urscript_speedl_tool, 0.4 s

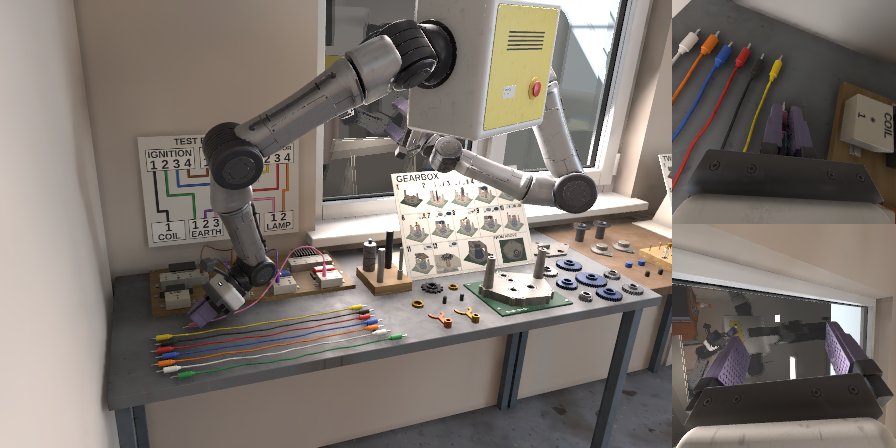R 165 227 1445, -75 -48 46, 10 -76 -64, 94. L -298 629 1060, -71 54 -44, -53 0 85, 9. Base. Camera 1411, 1 35 94, 100 -3 0

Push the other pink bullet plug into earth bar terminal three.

speedl(in_tool([0.000, 0.000, 0.000, 0.00, 0.00, 0.00]), a=5) # right
rq_move(0) # right
speedl(in_tool([0.061, 0.008, -0.057, 0.11, -0.17, -0.09]), a=5) # left
rq_move(254) # left
set_base([0.000, 0.000, 0.000])
